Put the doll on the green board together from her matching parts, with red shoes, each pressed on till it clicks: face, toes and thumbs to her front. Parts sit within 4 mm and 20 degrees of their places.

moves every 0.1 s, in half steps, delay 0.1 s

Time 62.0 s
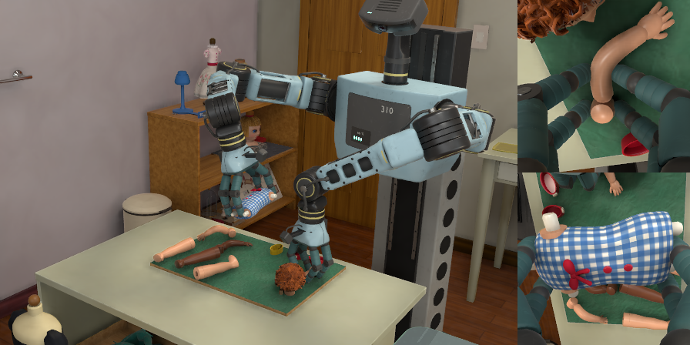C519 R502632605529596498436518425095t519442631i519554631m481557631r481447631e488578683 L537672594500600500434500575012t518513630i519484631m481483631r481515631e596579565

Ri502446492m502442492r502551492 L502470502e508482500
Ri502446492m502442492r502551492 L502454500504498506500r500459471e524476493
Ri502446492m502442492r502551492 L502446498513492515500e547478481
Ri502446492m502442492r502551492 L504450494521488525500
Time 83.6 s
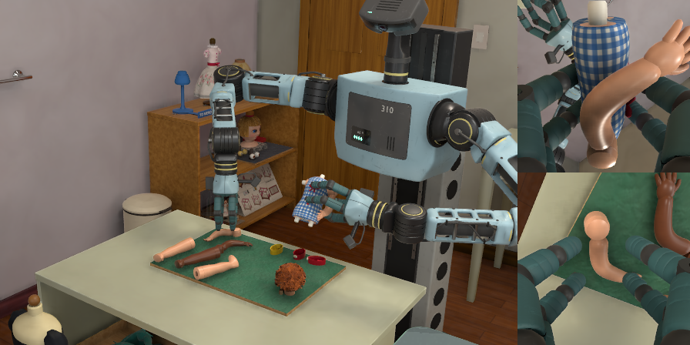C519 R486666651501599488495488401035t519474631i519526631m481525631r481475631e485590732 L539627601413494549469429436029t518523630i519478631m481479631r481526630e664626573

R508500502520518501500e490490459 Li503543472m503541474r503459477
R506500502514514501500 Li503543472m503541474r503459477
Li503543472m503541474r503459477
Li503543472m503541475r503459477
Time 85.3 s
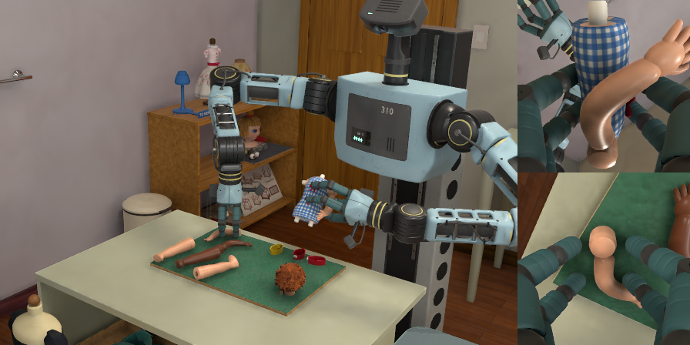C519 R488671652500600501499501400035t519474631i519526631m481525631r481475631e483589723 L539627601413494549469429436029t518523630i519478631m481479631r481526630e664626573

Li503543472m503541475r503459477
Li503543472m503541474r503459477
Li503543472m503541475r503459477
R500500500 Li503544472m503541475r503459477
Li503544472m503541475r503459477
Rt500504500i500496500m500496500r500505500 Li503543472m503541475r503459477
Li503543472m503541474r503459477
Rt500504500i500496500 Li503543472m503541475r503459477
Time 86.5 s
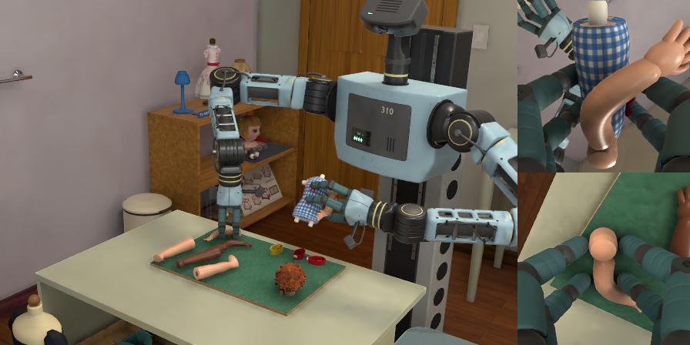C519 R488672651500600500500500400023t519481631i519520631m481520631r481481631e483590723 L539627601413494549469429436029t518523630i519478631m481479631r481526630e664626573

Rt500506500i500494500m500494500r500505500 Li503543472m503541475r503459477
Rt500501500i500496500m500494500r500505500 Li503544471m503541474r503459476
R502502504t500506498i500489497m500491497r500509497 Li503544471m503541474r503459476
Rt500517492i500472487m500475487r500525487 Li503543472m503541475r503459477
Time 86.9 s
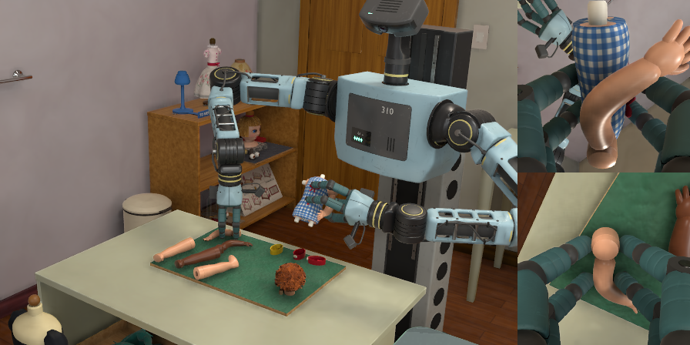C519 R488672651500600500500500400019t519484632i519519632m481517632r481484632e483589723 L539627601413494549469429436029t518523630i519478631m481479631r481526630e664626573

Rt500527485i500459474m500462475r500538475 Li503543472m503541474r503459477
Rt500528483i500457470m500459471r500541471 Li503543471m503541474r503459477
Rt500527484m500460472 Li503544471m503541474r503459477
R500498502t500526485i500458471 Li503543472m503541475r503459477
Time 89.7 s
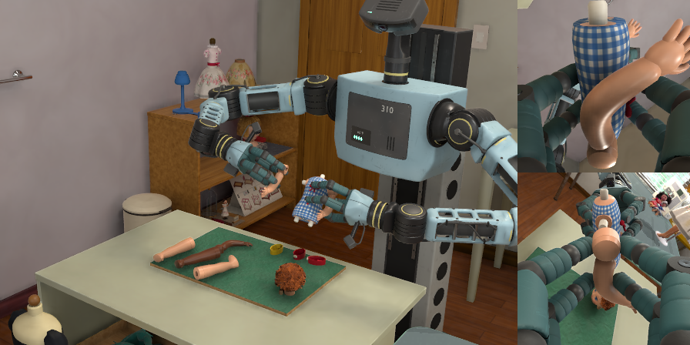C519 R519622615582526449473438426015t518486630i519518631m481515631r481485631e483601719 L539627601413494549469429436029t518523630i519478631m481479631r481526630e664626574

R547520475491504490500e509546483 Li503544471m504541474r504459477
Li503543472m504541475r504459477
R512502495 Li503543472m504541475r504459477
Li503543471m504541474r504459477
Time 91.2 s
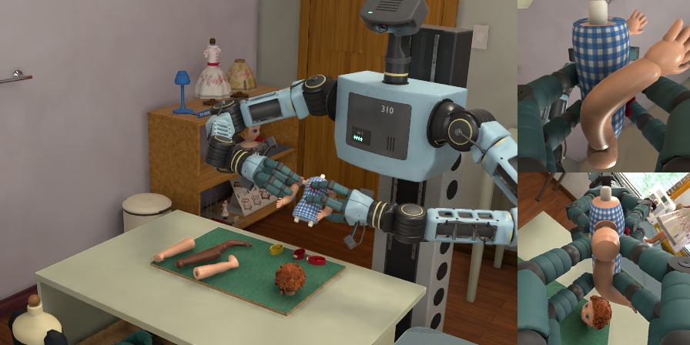C519 R527625610580521444471432433015t518486630i519517631m481515631r481485631e485612717 L539627601413494549469429436029t518523630i519478631m481479631r481526630e664626573

R512500495 Li503544471m504541475r504459477
R514500495 L500498502i503543471m504541474r504459476
R514500495 L496498504i503543472m504541475r504459477
R514500495 L492498506i503543471m504541474r504459476e492514502
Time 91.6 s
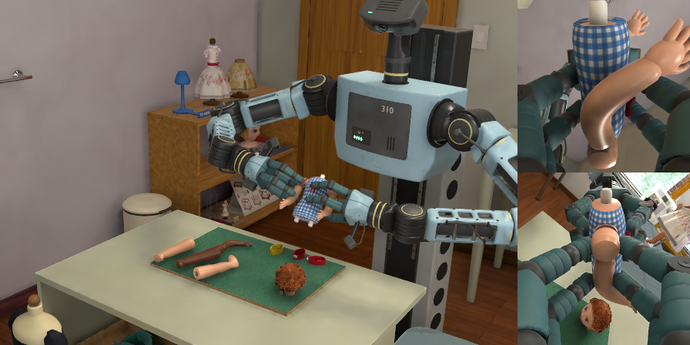C519 R529626609580521444471432433015t518486630i519517631m481515631r481485631e485612716 L539627601413494549469429436029t518523630i519478631m481479631r481526630e663626573

R512500495 L490498509i503544471m504541475r504459477e488518505
R514500495 L490496509i503543472m504541475r504459477e488518505
L490496509i503543472m504540475r504459477e490516505
R512500497 L494496506i503543472m504540475r504459477e492514504
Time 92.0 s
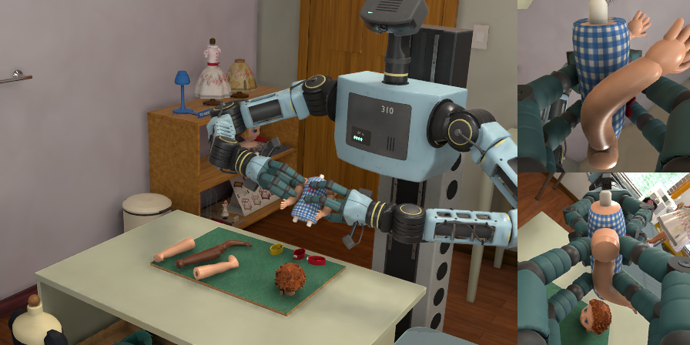C519 R529625608580521444471432433015t518486630i519517631m481515630r481485631e485613716 L539627601413494549469429436029t518523630i519478631m481480631r481526630e663628574

R508500500t501527485i500459472m500461473r500540472 L498498504t500471486i500542474r500459479e496512508
R504500502 L502498502e500510508
R500500504 L506498500e505508510
R498500504 L506498500502498500500
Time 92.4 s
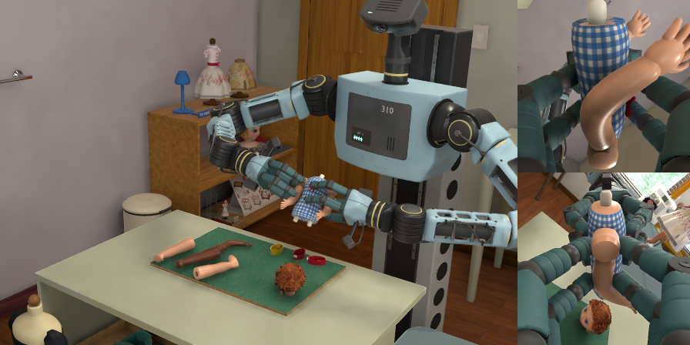C519 R529625608580521444471432433015t518486630i519517631m481515630r481485631e485613716 L539627601413494549469429437028t519522630i519477631m481480630r481526630e663630576

R496498504
R496498504 L504498500
hold
L504500498500500500500
hold
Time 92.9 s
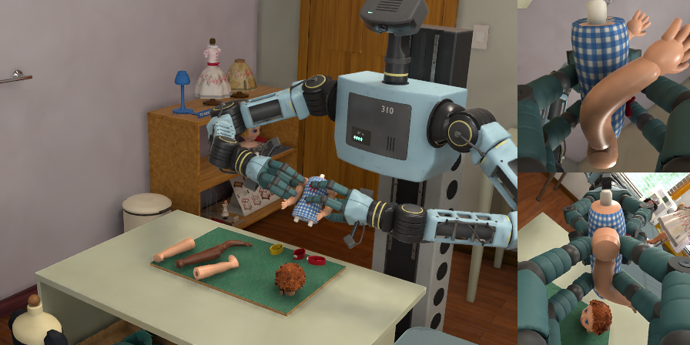C519 R529625608580521444471432432015t519486630i519517631m481515631r481485631e485613716 L539627601413493549469430436028t519522630i519477631m481480630r481526630e664630577

hold
hold
R498500502t500514494i500476489m500477489r500523489 L502498500
R500500502t500501500i500501500m500501500r500501500 L500498500
Rt500498500i500502500m500502500r500498500
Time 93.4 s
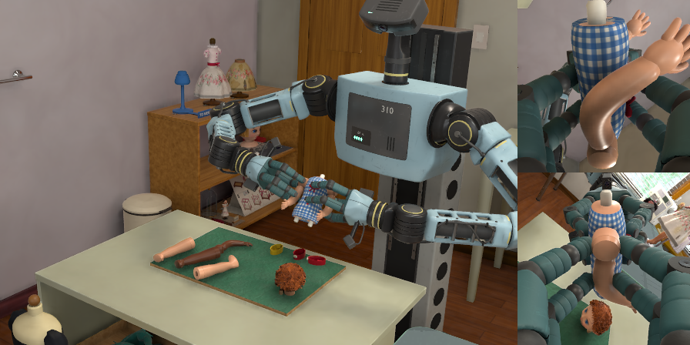C519 R529625608580521444471432432016t518486630i519518631m481515631r481485631e485613716 L539628601413494549469429436028t519522630i519477631m481480630r481526630e664630576

R498498504t500496500i500503500m500504500r500496500 L500498502
R483494513t500489500i500509499m500510499r500488499
R465490524500498504500t500476500i500523499m500524499r500475499
R450488533499490514500t500478501m500522500r500478500
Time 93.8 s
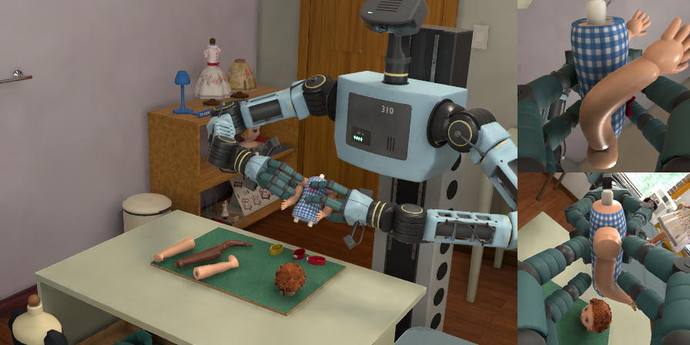C519 R528625609580521444471432433030t518479630i519525631m481522631r481478631e485613716 L539627601413493549469430436028t519522630i519477631m481480630r481526630e663630576

R440488533499482524500i500513500m500515500r500485500
R434492530500476534500i500504500m500506500 L502500494500498500500
R431494524500474540500m500501500r500498500 L501502484500498498500
R431498518502472542500e488462463 L498504472500496498500
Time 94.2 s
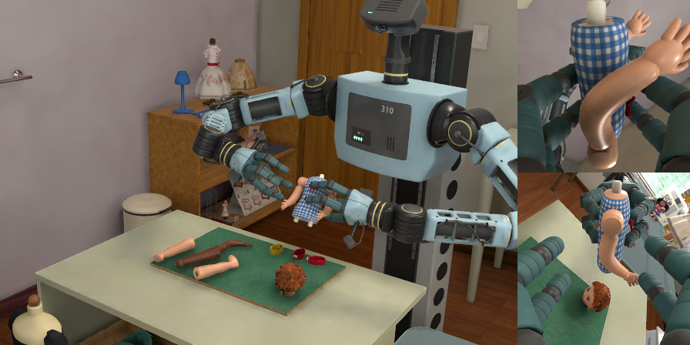C519 R518624614581531451486429431065t518460631i519541631m481540631r481460631e484610718 L539627601413493549470430436028t519522630i519477631m481480630r481526630e663630576

R431502514502470544500 L498504464500496496500
R436510500502470544500 L497504454500494496500
R445516485500470544500 L497506444498492494500
R470520466500470544500 L496508436498490494500
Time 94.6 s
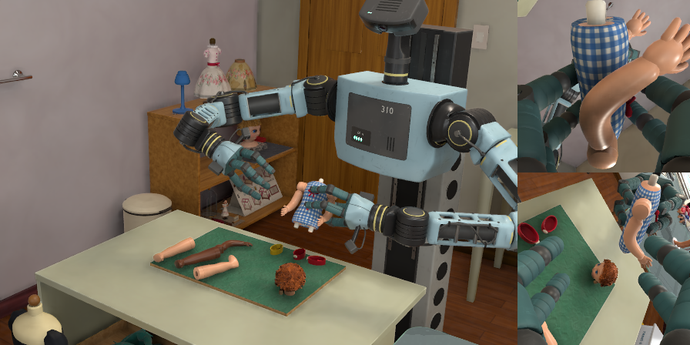C519 R506626616578552465516430431065t518459631i519541631m481540631r481460631e482603709 L538629593411496546470430435028t519522630i519477631m481480630r481526630e663629575

R495524450500472544500 L494508432498490492500t499473487m501541474
R517524441501472546500 L494508430500488492500
R530522436501472546500 L496508430500488492500
R535520438501472546500 L496510430500488492500
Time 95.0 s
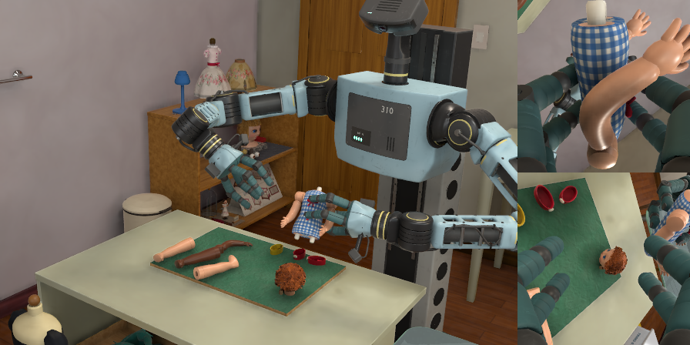C519 R506629609570567476539436434065t518459631i519541631m481540631r481460631e483601699 L537630584409499542470431434028t519522630i519477631m481480630r481526630e663628574

R539520438500472544500e525468406 L496508430498490492500
R539520438500472544500e531468408 L494508430498490492500
R539520438500472544500e537466410 L494508428498490492500
R539520440498472544500e539466414 L494508430500490492500
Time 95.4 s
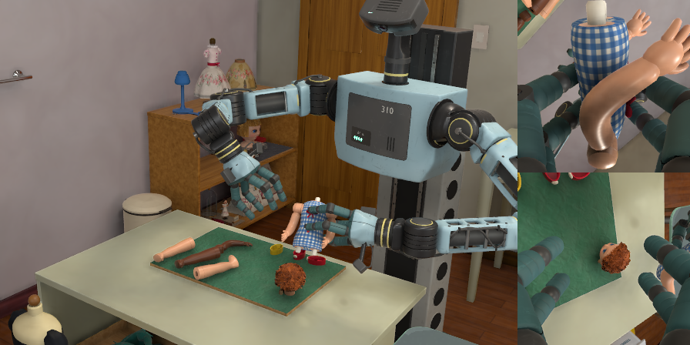C519 R512634598553584488566450443065t518459631i519541631m481540631r481460631e487595681 L536632571407504536471432433028t519522630i519477631m481480630r481526630e661626572

R539522440498472544500 L494508430500488492500
R539522442498472542500 L494508430498488492500
R537522440500470542500 L494508430498488492500
R539522442500470544500 L496508430498490492500
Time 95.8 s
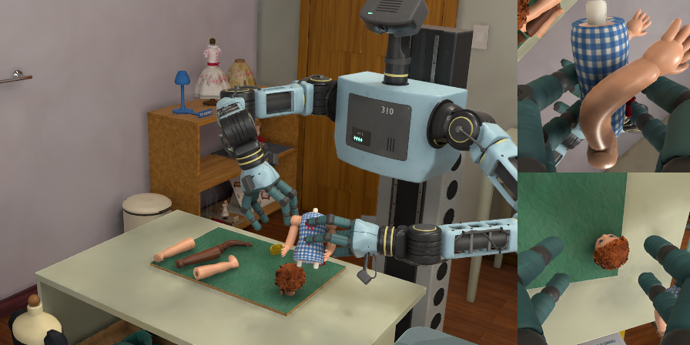C519 R517638588534594495583467455065t518459631i519541631m481540631r481460631e495591668 L535634559405509531472433432028t519522630i519477631m481480630r481526630e659625569

R539524442500472544500 L494508430498490492500
R539526444498472544500 L494508432498490492500
R535532446498472542500 L495508438500490492500
R528542458498476534500 L495506448500490494500
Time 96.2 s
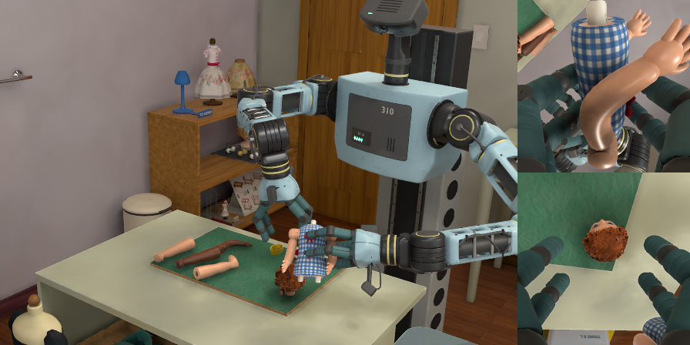C519 R523642579512599499594489469065t518459631i519541631m481540631r481460631e507589656 L534636548404513526472433431028t519522630i519477631m481480630r481526630e656624567

R519548473497482526500 L498504458500492494500
R509540487 L499502474
R504524498498496508500
hold
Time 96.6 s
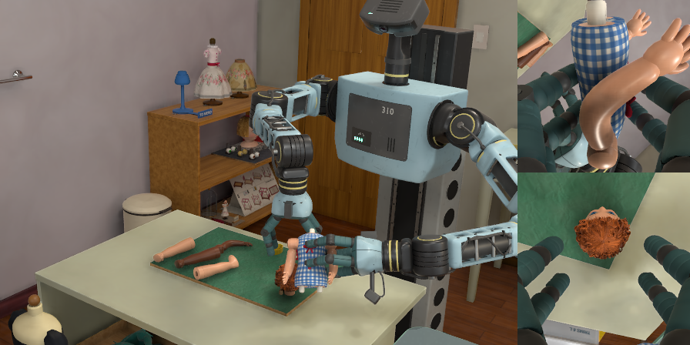C519 R525649575501600499597499477065t518459631i519541631m481540631r481460631e512590652 L534637542404515523473434430028t519522630i519477631m481480630r481526630e654624566

hold
hold
hold
R500520504
R500542504
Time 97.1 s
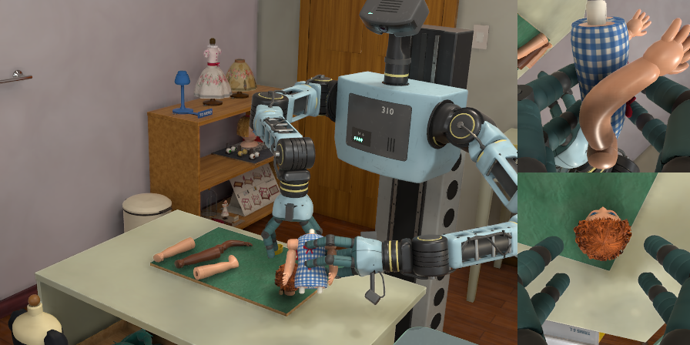C519 R525649575500600499597500477065t518459631i519541631m481540631r481460631e513591652 L534637542404515523473434430028t519522630i519477631m481480630r481526630e654624566

R500568504e508528494
R500580502
R500576502
R500560502
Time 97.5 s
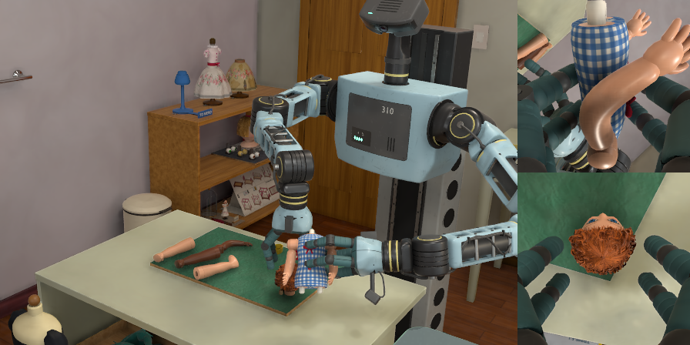C519 R525659575500600499597500477065t518459631i519541631m481540631r481460631e514596651 L534637542404515523473434430028t519522630i519477631m481480630r481526630e654624567

R500538504500500500500
hold
hold
hold
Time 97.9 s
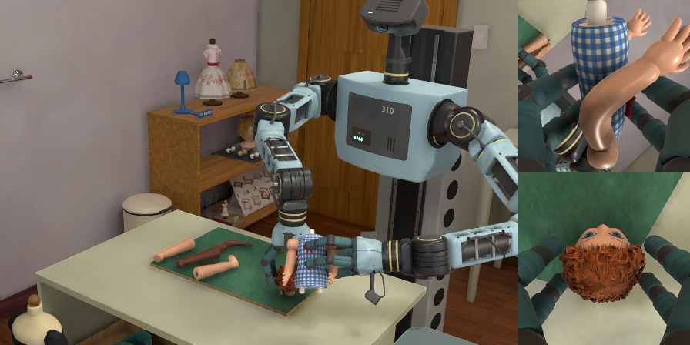C519 R525666575500600499597500477065t518459631i519541631m481540631r481460631e514598651 L534637542404515523473434430028t519522630i519477631m481480630r481526630e654624567

hold
Rt500505500i500495500m500495500r500505500
hold
Rt500505500i500495500m500495500r500505500
Rt500505500i500495500m500495500r500505500
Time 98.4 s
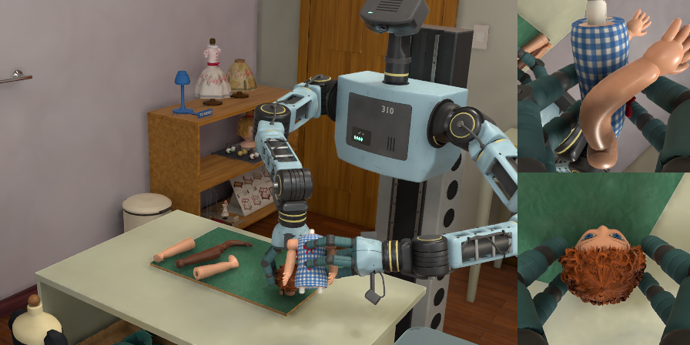C519 R525666575500600499597500477058t518463631i519537631m481537631r481463631e514598651 L534637542404515523473434430028t519522630i519477631m481480630r481526630e654624567

Rt500505500i500495500m500495500r500505500
Rt500505500i500495500m500495500r500505500
Rt500501500i500495500m500499500r500505500
Rt500499500i500499500r500505500 Lt500473489i501543474m501541474r501459479
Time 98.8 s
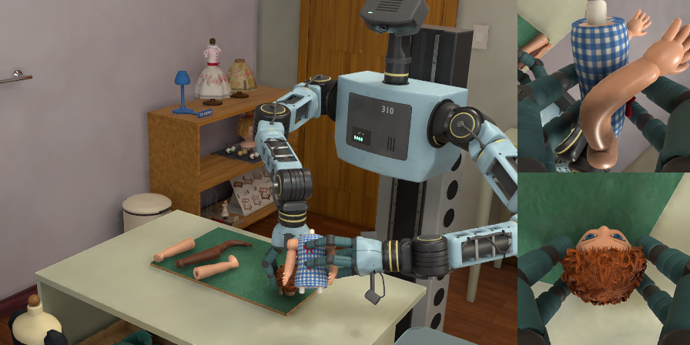C519 R525666575500600499597500477049t518468631i519533631m481534631r481468631e514598651 L534637542404515523473434430028t519522630i519477631m481480630r481526630e654624567

Rt500506499i500491499m500490499r500509499
Rt500519495i500473492m500471492r500526492
Rt500530489i500457482m500456481r500541482 Lt499473488i501543473m501541474r501459479
Rt500530488i500455478m500454477r500545477 Li501543473m501541474r501459479
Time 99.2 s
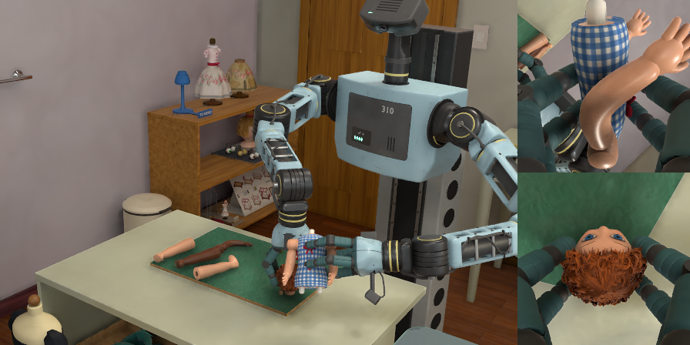C519 R525666575500600499597500477041t519473630i519530631m481530631r481471631e514598651 L534637542404515523473434430028t519522630i519477631m481480630r481526630e654624567

Rt500527490 Li501543473m501541474r501459479
Rt500525491r500543478 Li501543473m501541474r501459479
R500494502t500524492 Li501543473m501541474r501459479
R500476502500502500500 Li501543473m501541474r501459479
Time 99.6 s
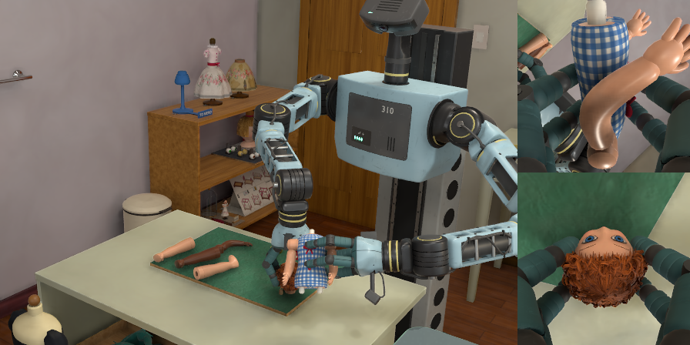C519 R525666575500600499597500477038t519474629i519529630m481530631r481472631e514598651 L534637542404515523473434430028t519522630i519478631m481480630r481526630e654624567

R500456504498506500500 Li501543473m501541474r501459479
R498446506496518498500 Li501543473m501541474r502459479
R495446510492532498500 Li501543473m501541474r502459479
R491452517490544499500 Li501543474m501541474r502459479
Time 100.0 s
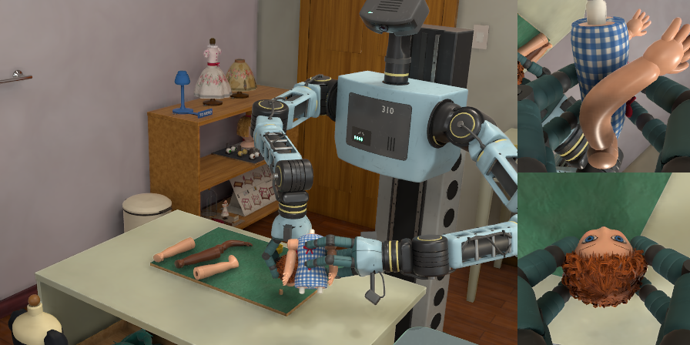C519 R524659575500600498595499469038t519474629i519529630m481530631r481472631e512595652 L534637542404515523473434430028t519522630i519478631m481480630r481526630e654624567

R487456521490550499500 Li502543474m502541474r502459479
R485462523490552497500e458474532 Li502543474m502541474r502459479e498502500
R483464525488552497500 Li502543474m502541474r502459479
R483468527488552495500 Li502543474m502541474r502459479
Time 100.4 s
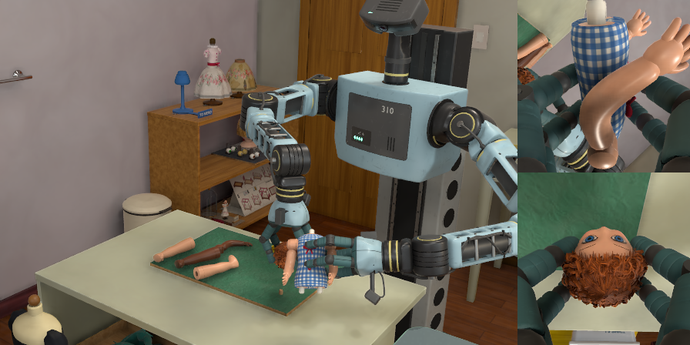C519 R522653578500600491583495445038t519474629i519529630m481530631r481472631e505591657 L534637542404515523473434430028t519522630i519478631m481480630r481526630e654624567

R482468529488552495500 Li502543474m502541474r502459479
R482470529490552493500 Li502543474m502541474r502459479
R480470529490552493500 Li502543474m502541474r502459479
R480470531490552493500 Li502543474m502541474r502459479
